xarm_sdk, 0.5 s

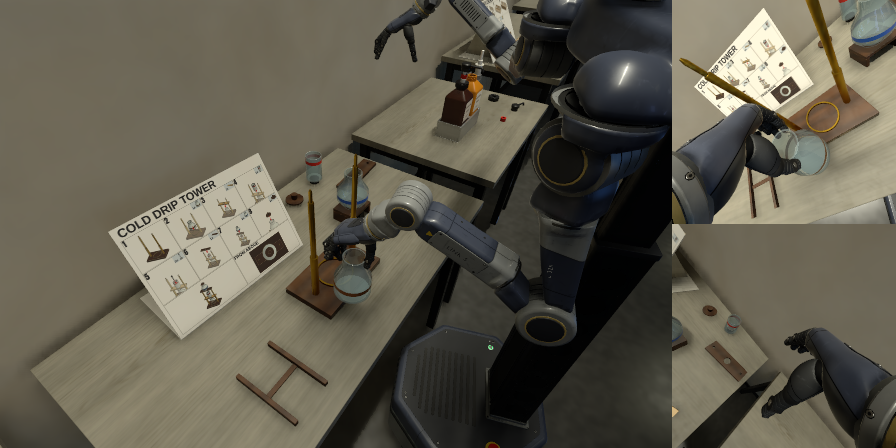R 433 -531 396, 0 0 -100, 100 0 0, 96, tips 15 -12 123, 21 106 124, 4 106 125, -13 107 122, -28 104 102. L 397 142 176, 0 2 -100, -94 34 1, 46, tips 18 -17 127, 21 -78 126, 3 -78 127, -12 -93 122, -27 -92 108. Base. Camera 279 718 794, 20 -72 -66, -96 -27 0
right.set_servo_cartesian([433.2, -530.8, 395.7, -179.9, -0.1, 90.0])
right.set_gripper_position(850)
right.move_thumb(14.9, -12.0, 123.1)
right.move_index(21.1, 105.6, 124.2)
right.move_middle(3.9, 106.2, 125.3)
right.move_ring(-12.6, 106.7, 121.6)
right.move_little(-28.2, 104.4, 102.2)
left.set_servo_cartesian([397.0, 142.0, 176.2, 179.4, 1.0, -109.8])
left.set_gripper_position(411)
left.move_thumb(17.6, -16.6, 126.5)
left.move_index(21.1, -78.4, 126.2)
left.move_middle(2.9, -77.6, 126.6)
left.move_ring(-12.4, -93.1, 121.7)
left.move_little(-27.4, -91.6, 108.3)
base.move(0.0, 0.0, 0.0)

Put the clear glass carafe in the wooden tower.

right.set_servo_cartesian([434.0, -531.4, 395.1, -180.0, -0.1, 90.0])
left.set_servo_cartesian([435.9, 57.8, 144.6, 178.9, 0.7, -109.8])
left.set_gripper_position(279)
left.move_thumb(17.1, -35.8, 123.8)
left.move_index(20.7, -69.4, 125.2)
left.move_middle(3.7, -67.1, 124.3)
left.move_ring(-12.5, -92.9, 121.7)
left.move_little(-28.0, -93.9, 107.2)
base.move(-0.1, 0.1, 0.0)
